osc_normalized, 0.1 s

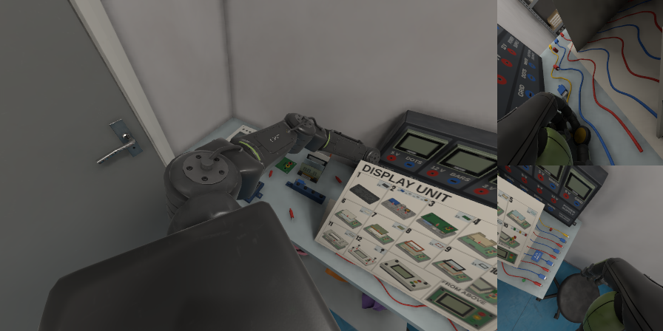R 597 -335 370, -30 -14 -94, 86 39 -33, 96, tips 15 -12 123, 21 106 124, 4 106 125, -13 107 122, -28 104 102. L 623 190 -4, 7 0 -100, -50 87 -4, 12, tips 17 -27 106, 17 -65 108, 6 -43 71, -10 -40 63, -21 -39 57. Base. Head 67 49. Camera 54 72 595, 25 61 -75, 92 -39 0

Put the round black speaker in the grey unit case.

[0.000, 0.000, 0.000, 0.000, 0.000, 0.000, -1.00, 0.000, 0.000, 0.000, 0.000, 0.000, 0.000, 0.000, 0.000, 0.000, 0.000, 0.000, 0.000, 0.000, 0.000, 0.000, 0.003, 0.005, 0.032, 0.000, 0.000, 0.000, 1.00, 0.000, 0.000, 0.000, 0.000, 0.000, 0.000, 0.000, 0.000, 0.000, 0.000, 0.000, 0.000, -0.004, 0.007, -0.003, 0.000, 0.000, 0.000, 0.000, 0.000]
